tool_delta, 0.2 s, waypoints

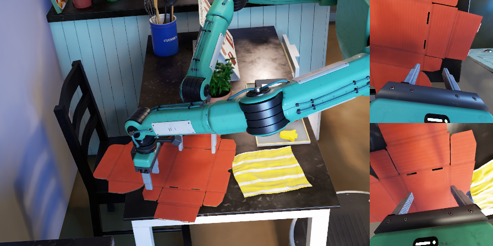R -39 999 1331, -4 99 -16, 97 0 -23, 100. L -177 977 1167, 2 100 7, -23 7 -97, 60. Base. Camera 1043, -4 56 83, 100 8 0

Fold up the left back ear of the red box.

R500500500500500500500 L500500506500499500500 B501501500
